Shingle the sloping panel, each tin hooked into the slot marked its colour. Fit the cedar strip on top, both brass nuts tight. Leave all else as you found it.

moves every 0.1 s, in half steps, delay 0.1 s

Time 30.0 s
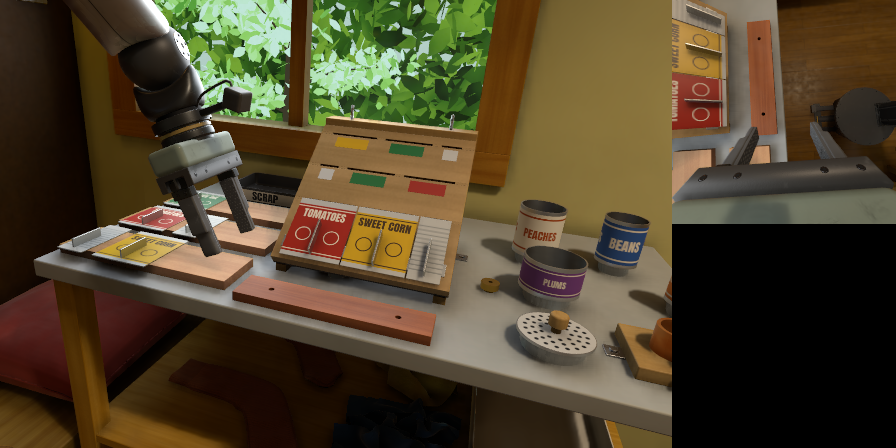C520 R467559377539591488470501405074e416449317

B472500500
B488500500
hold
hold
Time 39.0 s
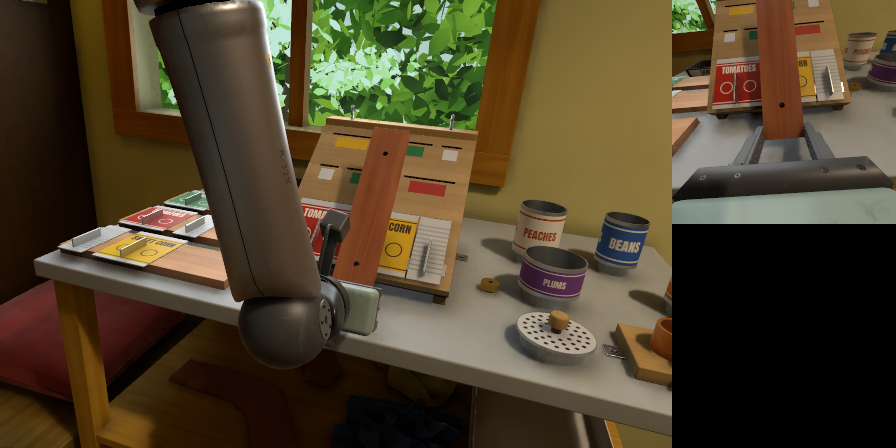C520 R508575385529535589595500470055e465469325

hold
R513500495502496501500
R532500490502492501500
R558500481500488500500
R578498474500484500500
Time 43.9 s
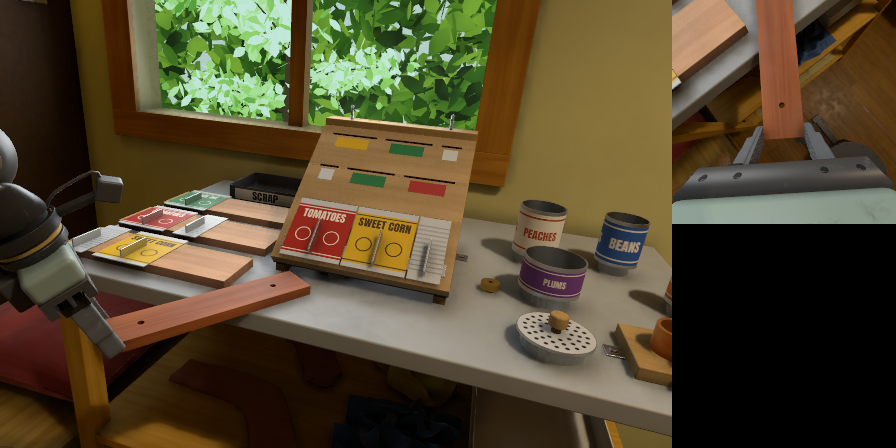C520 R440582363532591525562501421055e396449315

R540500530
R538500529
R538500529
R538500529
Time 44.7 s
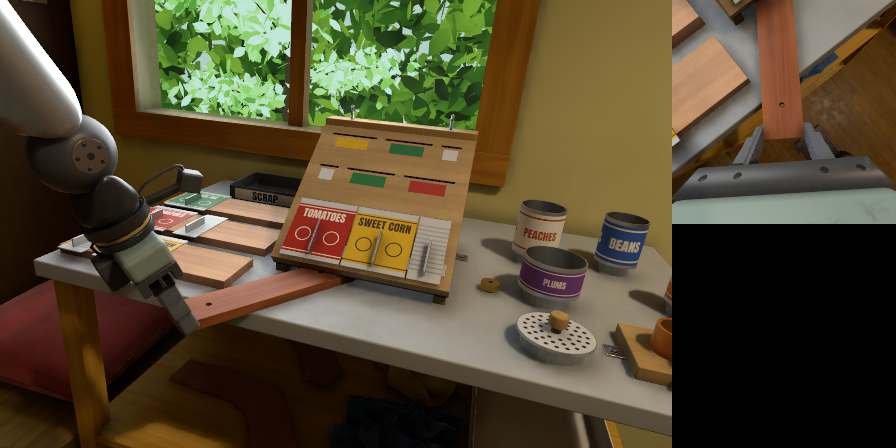C520 R457582375532591525563500422055e408453322

R542500528500490500500
R547500528503486499500
R551500528503482499500
R558500527500478500500
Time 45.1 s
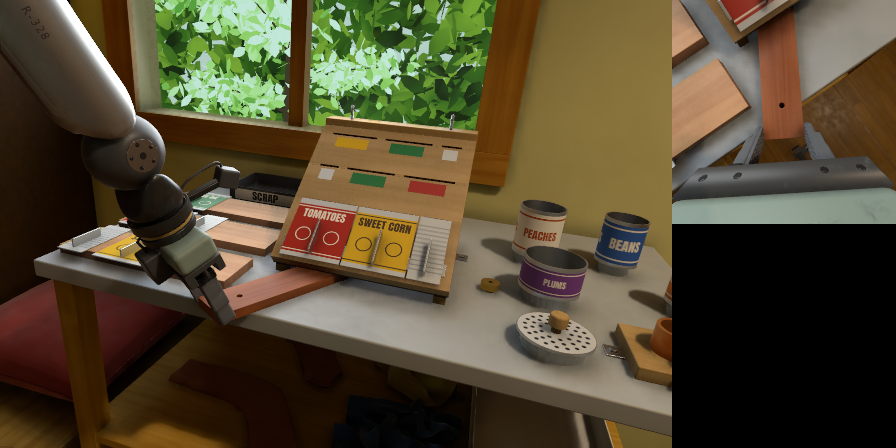C520 R467582381529591528570500428055e422453324

R561500521500478500500
R567500515503478499500
R573500513503478499500
R575500512503480499500
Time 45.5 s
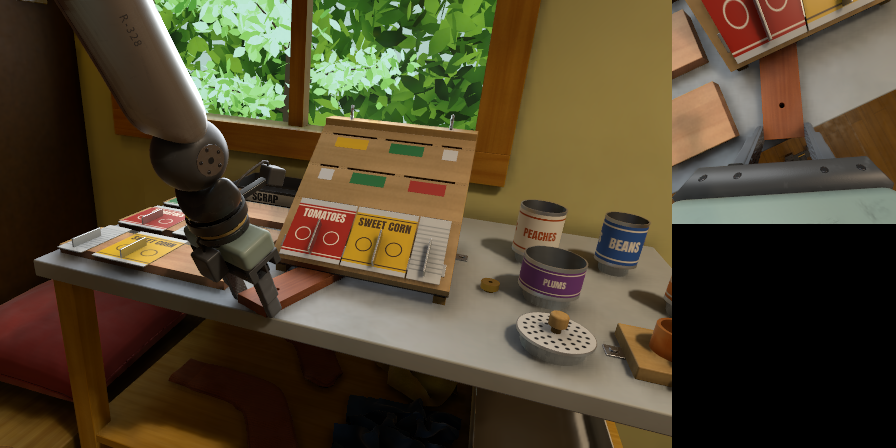C520 R481582385523592533581500442055e444453323

R576500510501480498500
R577500508500480500500
R577500508502482501500
R577500508503482499500
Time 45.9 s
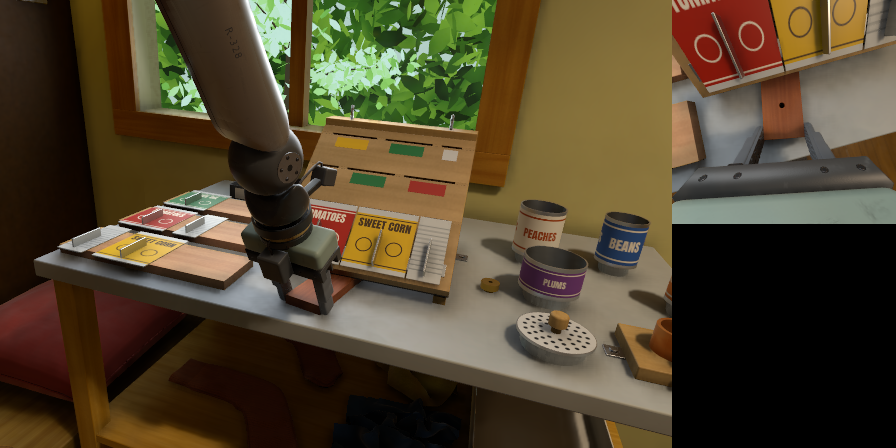C520 R498582388518592536589500455055e463456319

R575500507501480498500
R577500508500480500500
R577500508500482500500
R574500509502482501500
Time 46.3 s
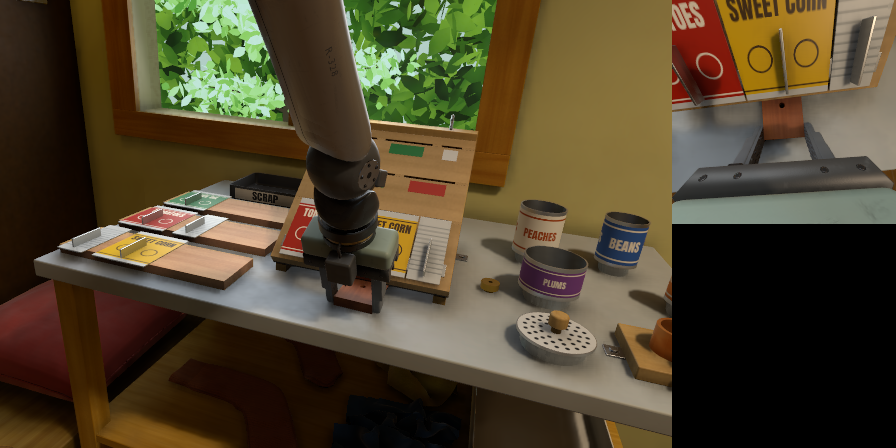C520 R515582389512592538595500469055e479462313

R568500509502482501500
R553500507501486498500
R533500505503490499500
R514500504
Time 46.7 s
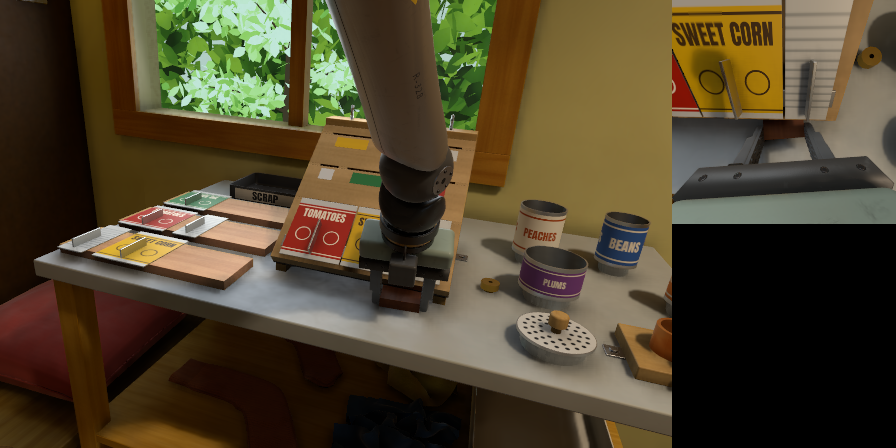C520 R528582391508592539598500481055e489469310

hold
hold
hold
hold
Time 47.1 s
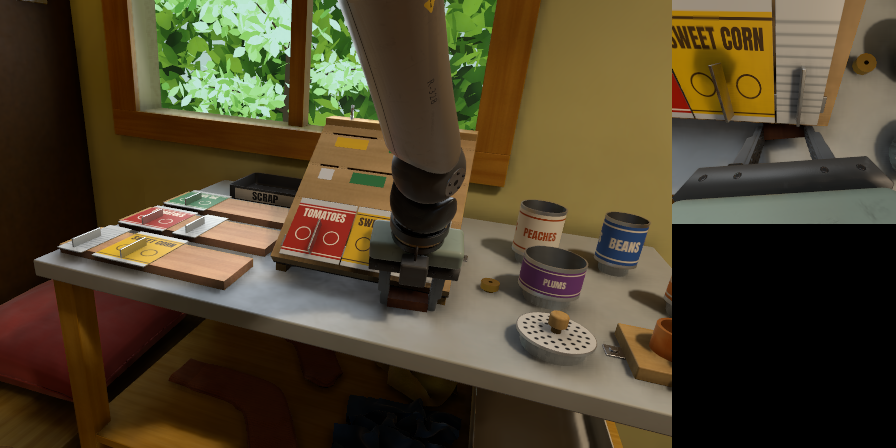C520 R529582391507592539598500482055e489469309

R489500489502502501500
R475500477502504501500
R452500458502508501500
R434500446502510501500
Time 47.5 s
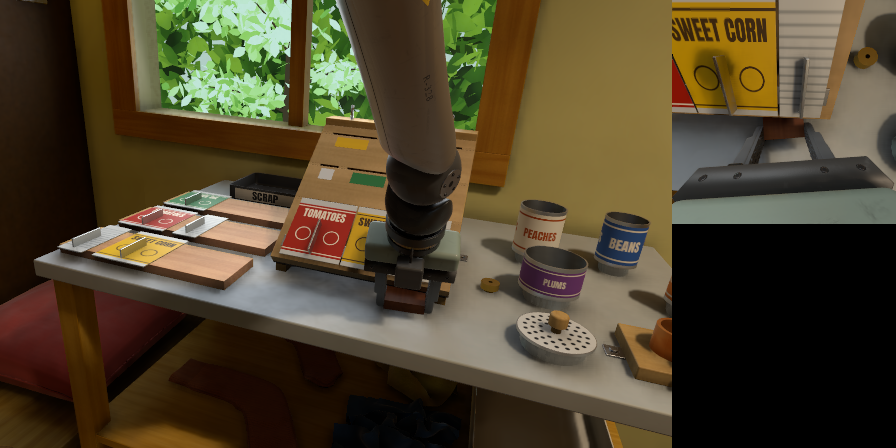C520 R525582388508592539598500480055e487463308

R419500445502510501500
R412500450500510500500
R404500464500508500500
R403500479500506500500
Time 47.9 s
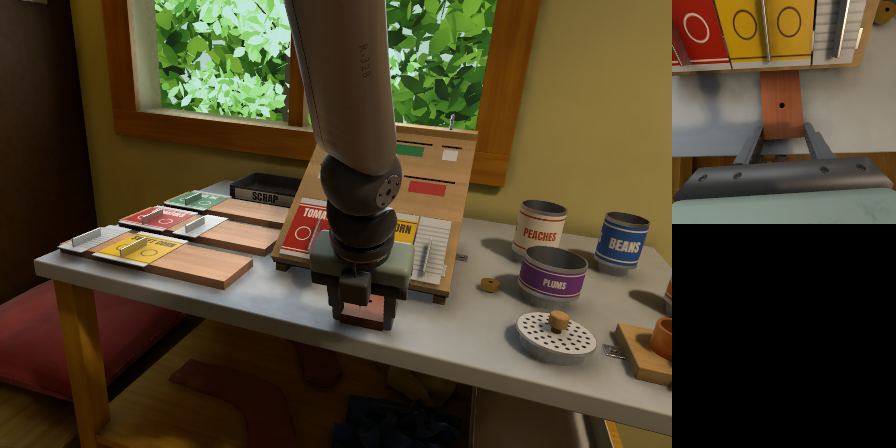C520 R507582376511591539596500472055e478452307

R408500503
R419500523
R450500538
R481500546
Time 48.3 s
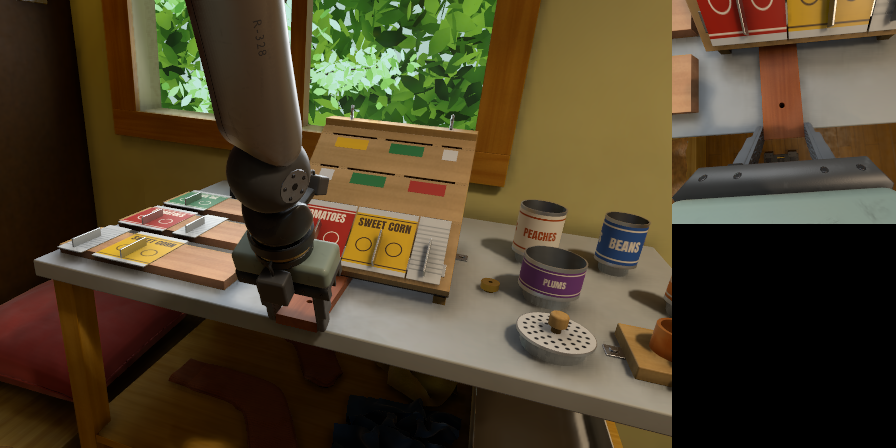C520 R488582378512591539595500470055e466450314

R506500554
R515500558
R518500562
R520500560
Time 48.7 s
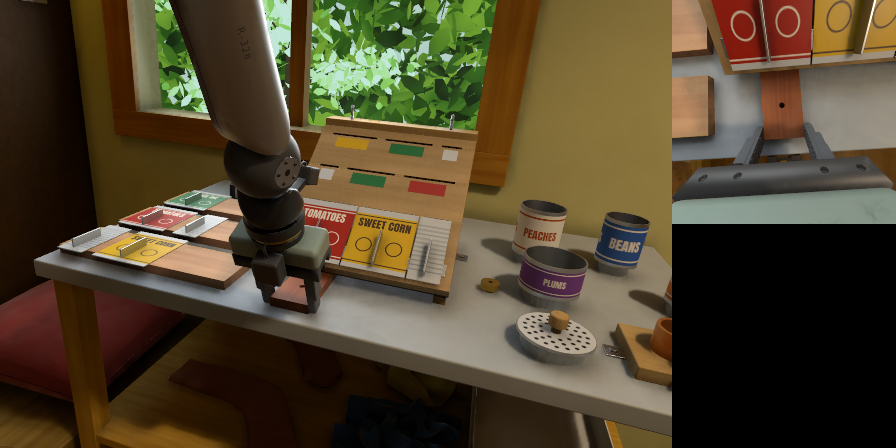C520 R489582390512592538595500470055e462455319

R520500560
R520500556
R513500542
R508500527
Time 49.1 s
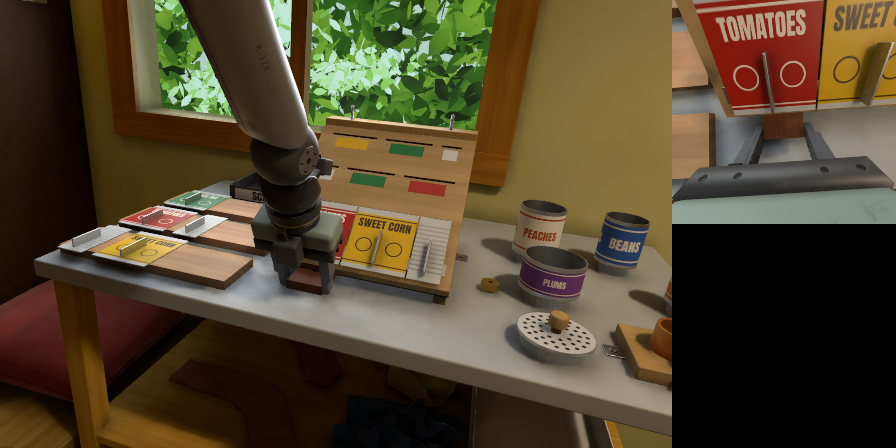C520 R493582402512592538595500470055e460462324

R505500513
hold
hold
R500500500500500500500
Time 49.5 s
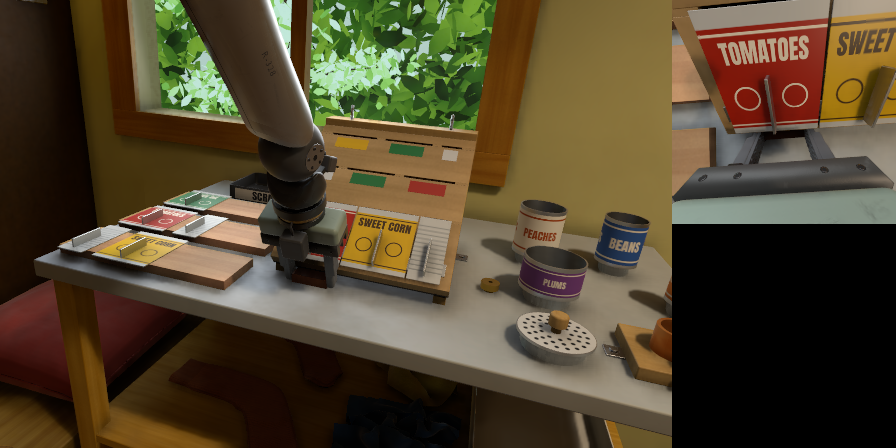C520 R494582405512591539595500470055e460464324

hold
hold
R495500485
R490500466
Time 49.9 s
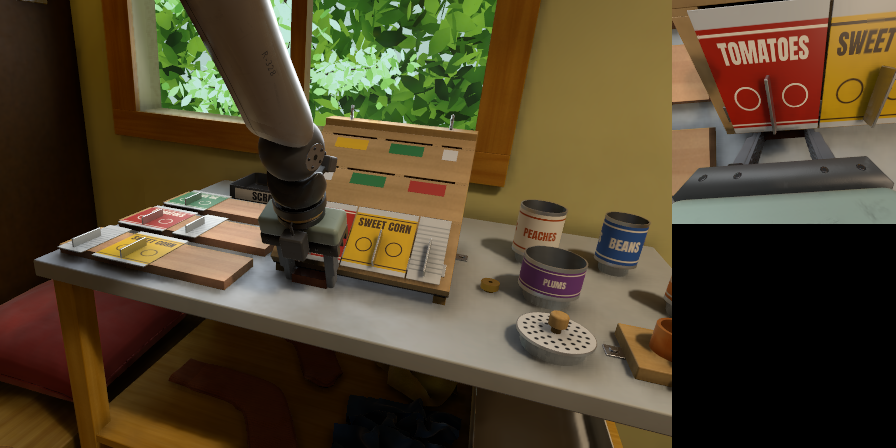C520 R494582404512592538595500470055e460463324

R481500438
R472500417
R467500404
R468500400
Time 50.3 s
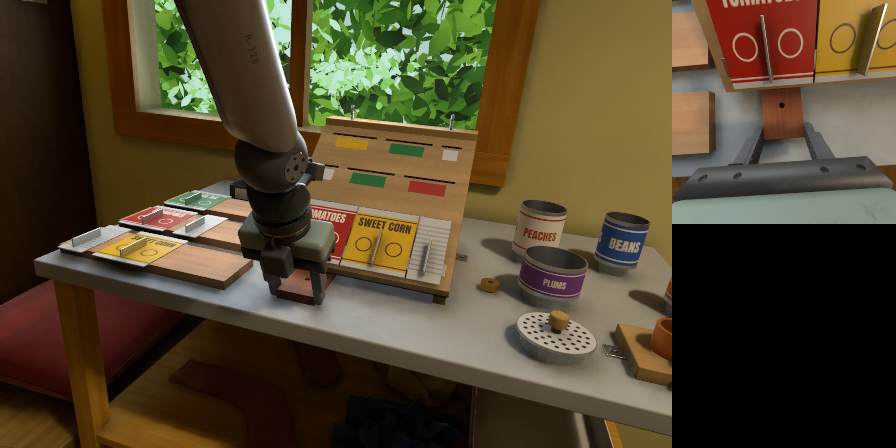C520 R488582387512591539595500470055e463453317

R469500398
R467500397
R467500397
R466500399e530474458
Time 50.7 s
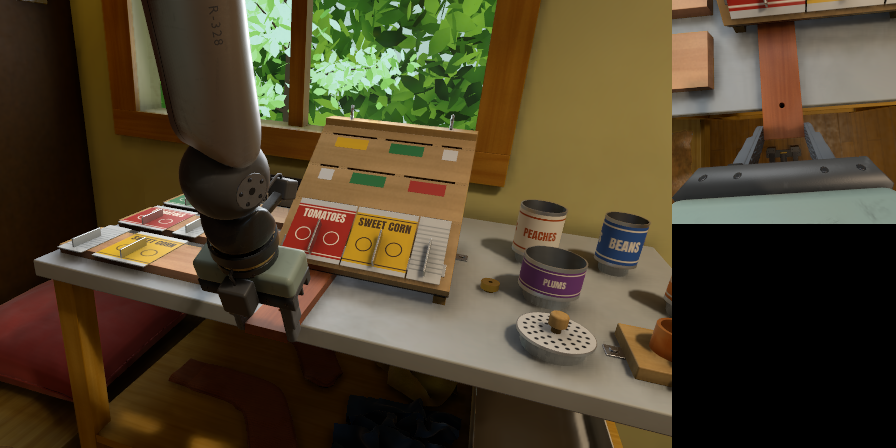C520 R481582364512591539595500470055e468444308

R468500400
R468500400
R469490407
R473478419
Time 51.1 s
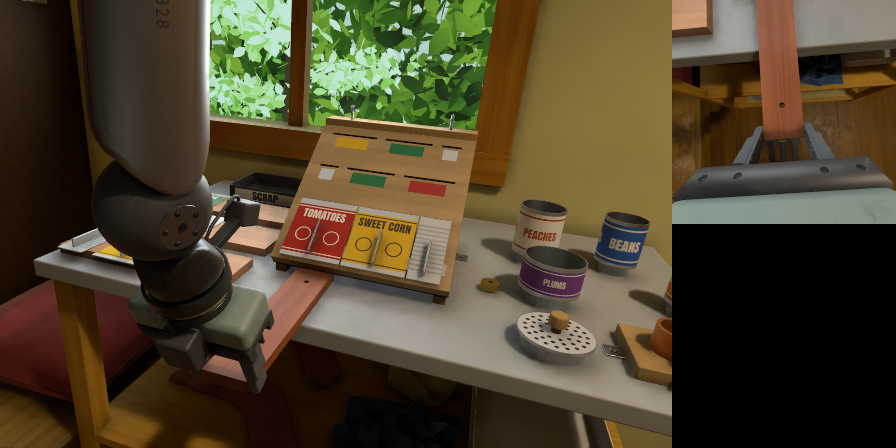C520 R474581342512591539595500470055e473439299

R481460442499502502500
R487444473501504503500
R494432510504510510500
R496428540508518518500
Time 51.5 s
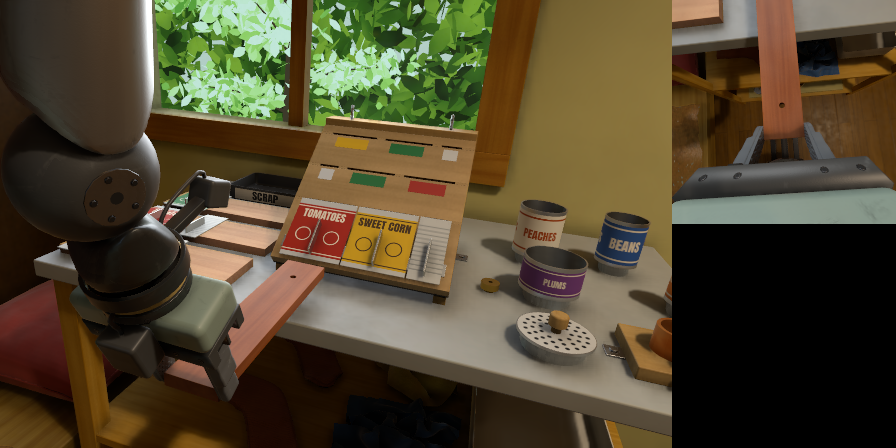C520 R471569336510591539594504466055e469428289

R499432558510524524500
R498438566510526524500
R501442570510528524500
R501444576508528523500
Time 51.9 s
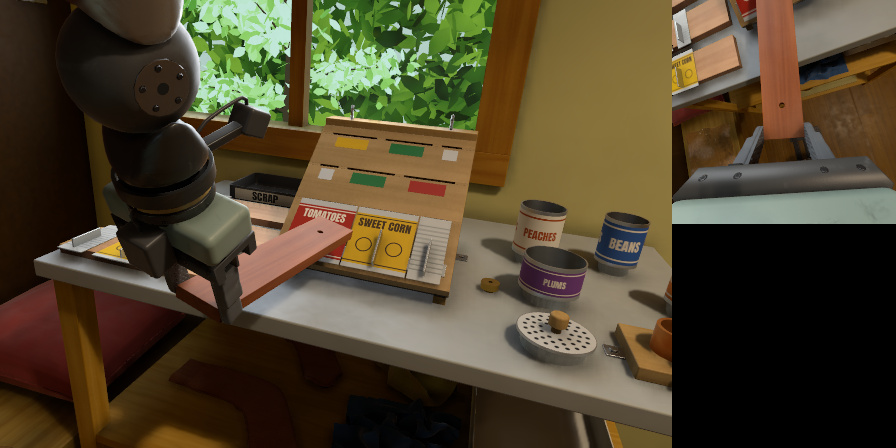C520 R471555349502590543583522449055e467423281

R505448580507528520500
R507452583507530520500
R506454585508532518500
R508454586506532518500
